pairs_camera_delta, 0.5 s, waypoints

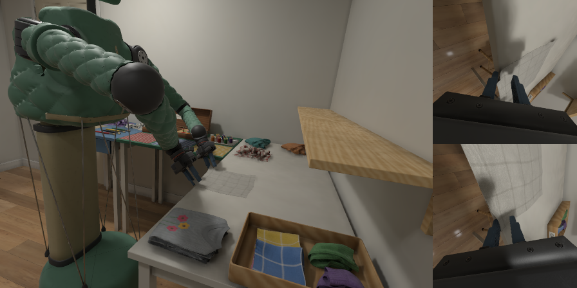R -88 161 1003, 58 81 -8, 71 -55 -44, 22. L -23 116 1198, 36 86 -36, 64 -51 -58, 29. Base. Camera 1213, 8 -96 -25

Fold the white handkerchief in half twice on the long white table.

R: position x=-9 y=-2 z=+4 rotation rx=-0.4 ry=-0.1 rz=-0.1 grip=-22 | L: position x=-8 y=-2 z=+6 rotation rx=+0.0 ry=+0.0 rz=+0.1 grip=-29 | base forward=+0 left=+0 turn_left=+0.0
